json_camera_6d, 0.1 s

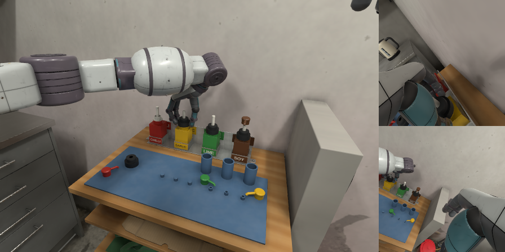R 175 -122 172, -3 90 44, 46 -38 80, 119, tips 21 -14 152, 30 130 154, 6 130 155. L -21 -22 832, -2 90 44, 87 23 -43, 46, tips 21 -24 154, 30 -91 154, 6 -90 154. Camera 472, 2 -90 -44
{"right": {"position": [0.175, -0.122, 0.172], "rotation": [-0.889, -0.223, 0.399, 0.456, -0.385, 0.802], "gripper": 0.119, "thumb": [0.021, -0.014, 0.152], "index": [0.030, 0.130, 0.154], "middle": [0.006, 0.130, 0.155]}, "left": {"position": [-0.021, -0.022, 0.832], "rotation": [0.485, -0.375, 0.790, 0.874, 0.231, -0.427], "gripper": 0.046, "thumb": [0.021, -0.024, 0.154], "index": [0.030, -0.091, 0.154], "middle": [0.006, -0.090, 0.154]}}

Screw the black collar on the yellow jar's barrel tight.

{"right": {"position": [0.175, -0.122, 0.172], "rotation": [-0.889, -0.223, 0.399, 0.456, -0.385, 0.802], "gripper": 0.119, "thumb": [0.021, -0.014, 0.152], "index": [0.030, 0.130, 0.154], "middle": [0.006, 0.130, 0.155]}, "left": {"position": [-0.021, -0.022, 0.833], "rotation": [0.485, -0.375, 0.790, 0.874, 0.231, -0.427], "gripper": 0.045, "thumb": [0.021, -0.023, 0.154], "index": [0.030, -0.092, 0.154], "middle": [0.006, -0.085, 0.154]}}
